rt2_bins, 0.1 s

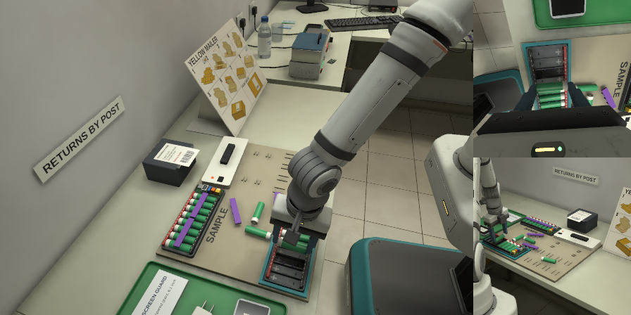R 510 274 817, 9 -1 -100, 99 -10 9, 64. Base. Camera 515 664 1408, 20 -72 -66, -97 -23 -5

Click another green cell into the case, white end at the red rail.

0 128 128 127 128 128 128 128 128 128 128
